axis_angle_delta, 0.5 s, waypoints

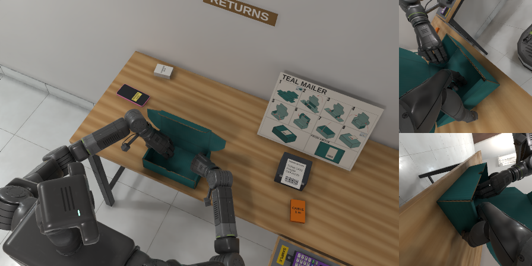R 557 -132 831, 60 -2 -80, -2 100 -4, 7, tips 10 37 122, 21 59 125, 4 59 125, -13 59 122, -28 59 109. L 535 69 824, 21 13 -97, 5 99 14, 73, tips 15 0 125, 21 -87 125, 4 -90 125, -13 -85 122, -27 -87 109. Base. Camera -139 -363 2257, 49 19 -85, 43 -90 5

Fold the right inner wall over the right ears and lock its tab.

right position: -0.2 -0.1 0.9; rotation: -0.03 1.00 0.02 6.8; gripper: 3.7; thumb: 0.4 -1.8 0.1; index: 0.0 1.8 0.0; middle: 0.0 1.7 0.0; ring: 0.1 1.4 -0.1; little: 0.1 1.5 0.0
left position: 0.1 0.0 -0.6; rotation: 0.99 0.03 0.11 1.0; gripper: 7.3; thumb: -0.1 -0.2 0.0; index: 0.1 -0.4 0.0; middle: 0.0 0.0 0.0; ring: 0.0 0.0 0.0; little: 0.0 0.0 0.0
